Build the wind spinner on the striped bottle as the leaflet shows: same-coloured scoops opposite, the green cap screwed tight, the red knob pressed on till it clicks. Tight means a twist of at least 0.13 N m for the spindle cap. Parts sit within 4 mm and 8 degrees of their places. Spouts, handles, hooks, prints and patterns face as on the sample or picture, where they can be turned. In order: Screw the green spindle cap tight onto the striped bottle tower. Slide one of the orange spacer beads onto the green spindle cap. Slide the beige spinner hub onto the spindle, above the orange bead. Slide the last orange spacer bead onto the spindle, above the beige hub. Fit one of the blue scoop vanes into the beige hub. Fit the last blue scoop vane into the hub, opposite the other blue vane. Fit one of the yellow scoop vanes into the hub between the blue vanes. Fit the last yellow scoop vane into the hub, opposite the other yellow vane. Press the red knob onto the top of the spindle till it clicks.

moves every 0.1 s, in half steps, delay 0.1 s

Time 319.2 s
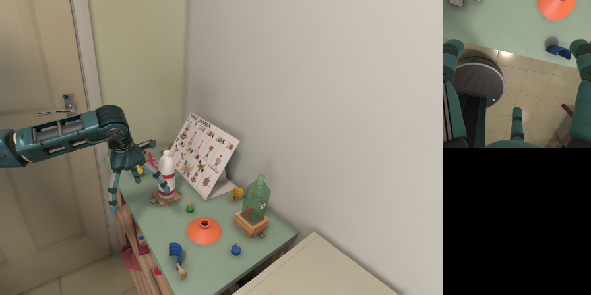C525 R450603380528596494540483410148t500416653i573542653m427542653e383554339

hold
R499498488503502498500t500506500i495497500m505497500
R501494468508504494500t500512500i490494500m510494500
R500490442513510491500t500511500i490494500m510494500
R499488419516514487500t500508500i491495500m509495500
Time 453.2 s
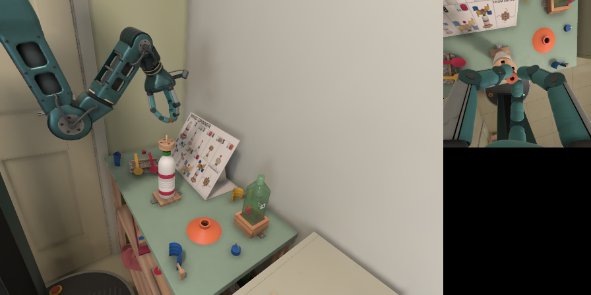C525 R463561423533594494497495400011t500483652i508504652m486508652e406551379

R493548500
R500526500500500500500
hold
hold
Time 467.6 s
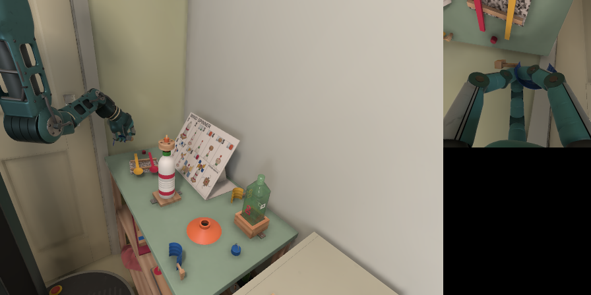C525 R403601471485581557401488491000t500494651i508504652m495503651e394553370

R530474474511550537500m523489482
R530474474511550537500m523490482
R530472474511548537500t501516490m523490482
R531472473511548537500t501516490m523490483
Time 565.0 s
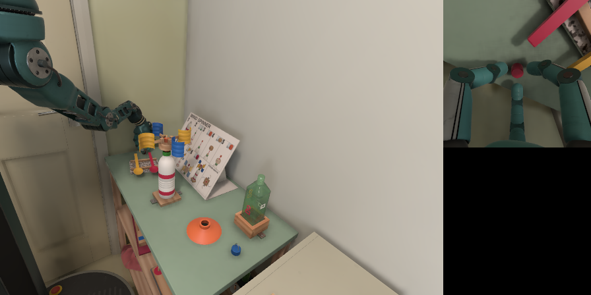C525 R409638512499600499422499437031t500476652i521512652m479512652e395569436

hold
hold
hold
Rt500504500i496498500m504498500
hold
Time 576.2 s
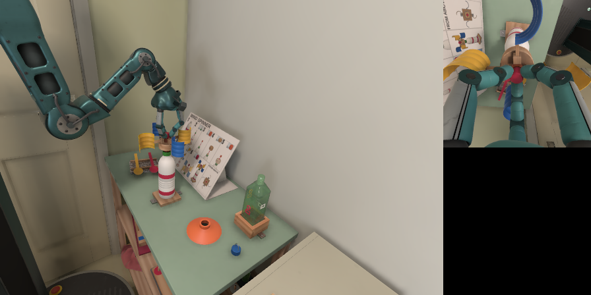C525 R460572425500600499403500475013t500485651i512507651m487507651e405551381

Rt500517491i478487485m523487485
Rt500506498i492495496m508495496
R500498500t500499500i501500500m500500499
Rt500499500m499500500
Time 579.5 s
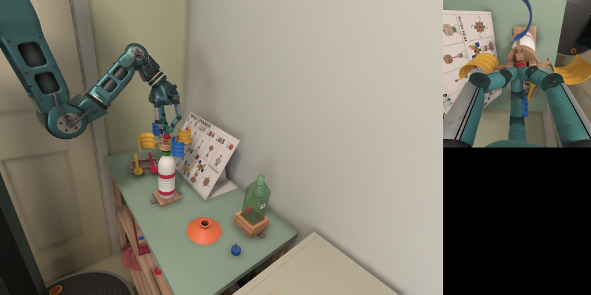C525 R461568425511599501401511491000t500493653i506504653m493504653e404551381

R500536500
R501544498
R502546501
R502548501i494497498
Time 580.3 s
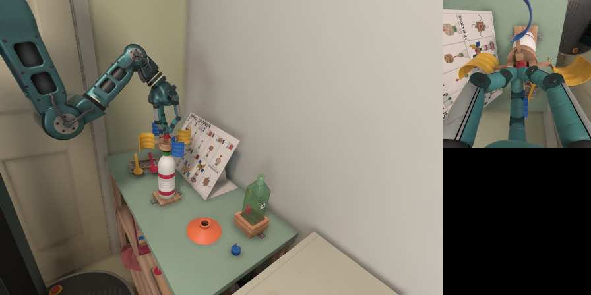C525 R462569426512599502401512491000t500492653i507504652m493504653e404551381

Rt500498500i502501500m499501500
R500506500t500499500
R500504500
hold
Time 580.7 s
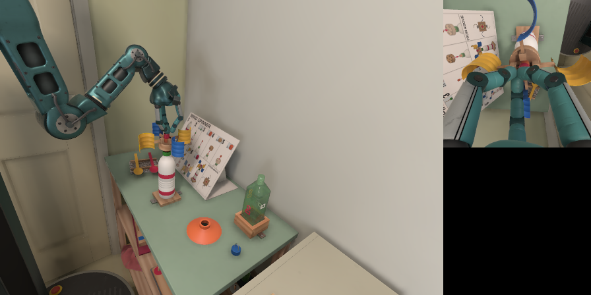C525 R462569426512599502401512491001t500490653i507504652m493504652e404551381

R500496500t500495500i507504501m493504501
R500480500t500490500i512507501m487507501
R491462503501500498500i511507501
R472450512504502498500i505503500m495503500
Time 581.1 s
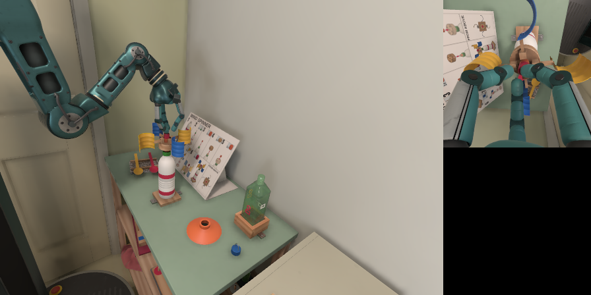C525 R461565426512599502401512491021t500482653i517510653m483510653e405551383

R447458522508502498500
R425478531511502498500i498499500m501499500
R420510532510502500500
R435540528509502501500
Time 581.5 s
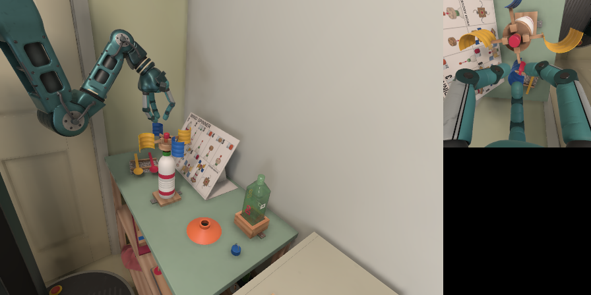C525 R446561433514599509401514494023t500480653i517510653m483510653e401551383

R459556518506502502500
R482554509
R499538504
R507520507
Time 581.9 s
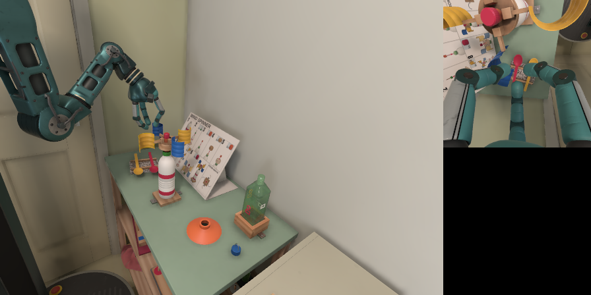C525 R443570435513598511401514495023t500480653i517510653m483510653e397552376

R512506511
R513500513
R511498512
R509500511
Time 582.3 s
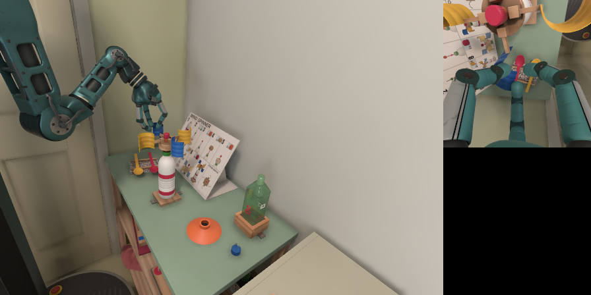C525 R445571437513598511401514495023t500480653i517510653m483510653e398552378

R506500509
hold
hold
hold
R497484498t500495500i504503500m496502500
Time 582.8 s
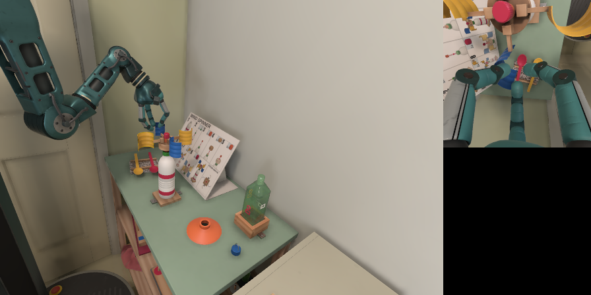C525 R446571438513598511401514495023t500480653i517510653m483510653e398552379

R496468495t500490500i509505500m491505500
R503448492502500497500t500486500i513508500m487507500
R516438491505500493500
R541440482512500486500
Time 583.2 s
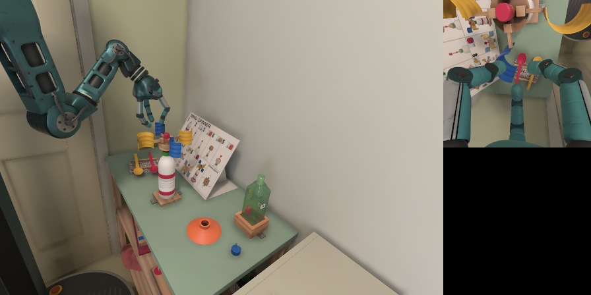C525 R446563437515598512401515495046t500468653i526515653m473515653e400551383

R564452473516500480500t500498500
R573466467517500478500
R569474470517500478500
R555482477514500483500
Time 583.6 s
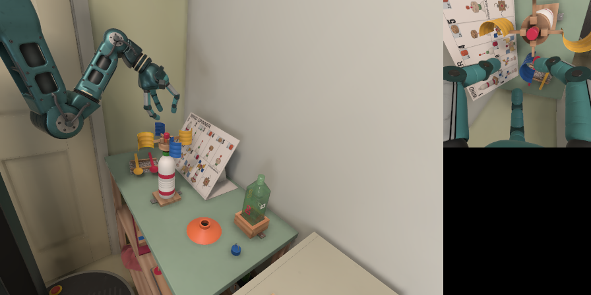C525 R459554432527593523404529497054t500465653i530518653m470518653e400552378

R537488484511502488500
R519494494506502492500
hold
hold
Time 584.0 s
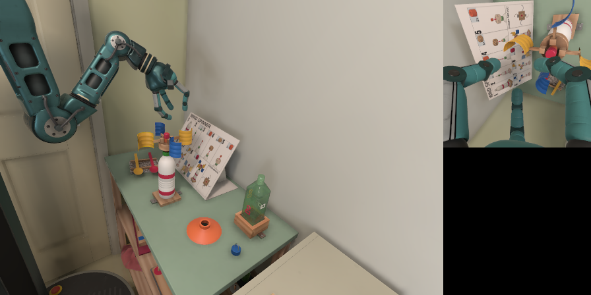C525 R466552430535589529407536500054t500465653i530518653m470518653e399552376

R500500500
hold
hold
hold
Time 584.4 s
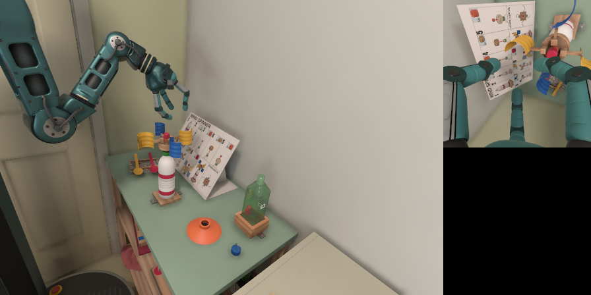C525 R466552430535589529407536500054t500465653i530518653m470518653e399552376

hold
hold
hold
hold
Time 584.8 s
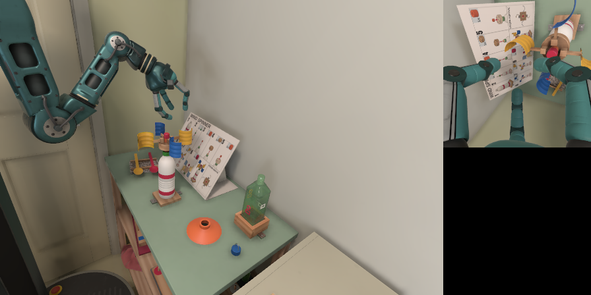C525 R466552430535589529407536500054t500465653i530518653m470518653e399552376

done
